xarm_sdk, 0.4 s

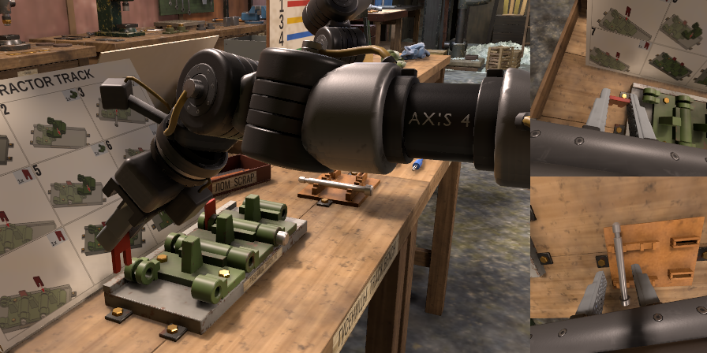R 355 -364 70, 3 7 -100, -29 -95 -8, 36. L 607 92 135, 61 -27 -74, -40 -92 0, 25. Base. Camera 427 618 380, 5 -94 -33, -100 -5 0
right.set_servo_cartesian([354.9, -363.9, 70.2, -175.5, -0.6, -16.8])
right.set_gripper_position(281)
left.set_servo_cartesian([607.1, 92.3, 135.1, 179.8, -42.0, -23.5])
left.set_gripper_position(194)
base.move(0.0, 0.0, 0.0)

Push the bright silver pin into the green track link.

right.set_servo_cartesian([332.3, -355.5, 65.4, -175.0, -0.2, -23.3])
left.set_servo_cartesian([607.4, 92.9, 134.8, 179.8, -42.0, -23.5])
left.set_gripper_position(78)
base.move(0.2, 0.0, 0.0)
